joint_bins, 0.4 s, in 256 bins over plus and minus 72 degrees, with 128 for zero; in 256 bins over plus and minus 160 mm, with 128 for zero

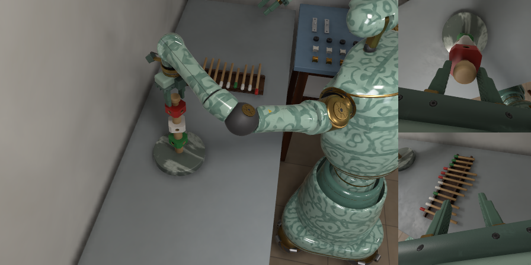R joints 110 52 -86 88 -78 60 -48, 653 -177 265, 37 69 -62, 88 -48 0, 46. L joints 143 62 -111 72 -130 138 -50, 530 492 313, 0 0 -100, -11 -99 0, 44. Torso joints 194. Base. Camera -136 1103 1232, 43 -47 -77, -74 -67 -1

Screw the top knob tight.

128 128 128 128 128 128 128 108 120 129 140 127 117 136 207 103 128 128 128 128
